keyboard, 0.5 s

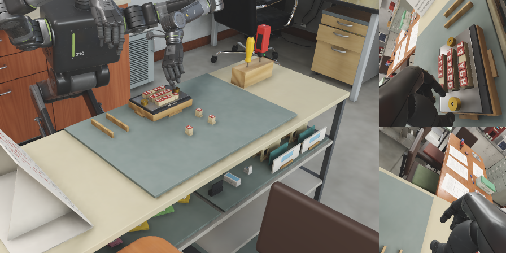R -194 471 1192, 0 100 0, 54 0 -84, 21, tips 15 22 124, 15 72 126, 6 43 74, -10 40 66, -22 39 60. L -20 709 1470, 32 94 -9, 30 -1 96, 17, tips 15 -24 124, 15 -70 125, 6 -43 74, -10 -40 66, -22 -39 59. Base. Camera 793, 2 52 85, 100 -4 0

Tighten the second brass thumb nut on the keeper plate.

R> s1 L> d1 s2 q55
